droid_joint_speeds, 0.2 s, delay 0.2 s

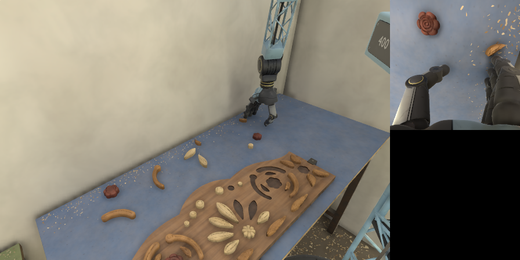R joints 65 79 -4 86 10 18 -29, 305 -604 36, -3 3 -100, 70 -72 -4, 92, tips 0 -25 176, 30 91 178, 0 90 178, -30 91 178. Torso joints 850. Base. Camera 404 424 661, 19 -80 -56, -98 -21 -4

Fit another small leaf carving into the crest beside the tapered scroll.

[0.00, -0.13, 0.00, 0.13, -0.01, 0.00, 0.00, 0.40, 0.000, 0.000, 0.000, 0.000, 0.000, 0.000, 0.000, 0.000, 0.000, 0.000, 0.000, 0.000, 0.000, 0.000, 0.000, 0.00]
